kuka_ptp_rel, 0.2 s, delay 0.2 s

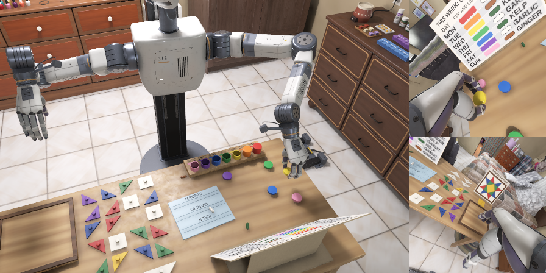R joints -40 73 83 119 89 -96 12, 354 -493 278, 0 0 -100, 100 0 0, 96, tips 15 -12 123, 21 106 124, 4 106 125, -13 107 122, -28 104 102. L joints 107 58 -120 100 -118 49 -120, 616 324 79, 1 0 -100, -100 -8 -1, 29, tips 15 -25 124, 24 -69 125, 6 -69 125, -10 -42 56, -22 -41 52. Torso joints 580. Base. Camera 1266 -197 1025, -68 20 -71, 27 96 1

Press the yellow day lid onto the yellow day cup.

R: PTP_REL {A1 0.03, A2 0.03, A3 0.05, A4 -0.04, A5 0.03, A6 -0.06, A7 -0.01}
L: PTP_REL {A1 1.03, A2 -0.51, A3 -0.96, A4 8.34, A5 -3.89, A6 4.73, A7 8.40}
L: GRIP(14.7)
